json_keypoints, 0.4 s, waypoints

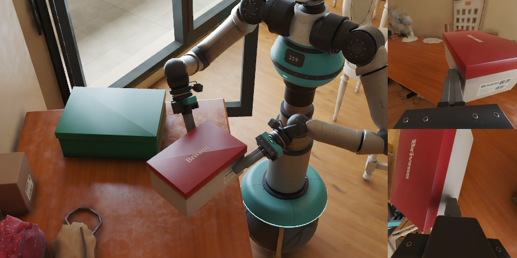R 410 -140 161, 28 52 -80, 4 -84 -54, 0. L 430 38 165, 89 -34 -30, -34 -94 7, 0. Camera 1218 547 1236, -55 -47 -70, -63 78 -3
{"right": {"points": [376.4, -203.2, 257.2, 409.7, -131.8, 166.1, 410.6, -148.6, 155.4]}, "left": {"points": [322.9, 78.7, 201.4, 426.4, 28.2, 166.2, 433.1, 46.9, 164.7]}}

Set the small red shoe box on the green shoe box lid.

{"right": {"points": [341.8, -268.5, 299.5, 387.7, -202.6, 209.8, 385.6, -219.1, 198.8]}, "left": {"points": [337.9, 11.7, 244.5, 427.8, -60.8, 210.4, 438.7, -43.5, 208.7]}}
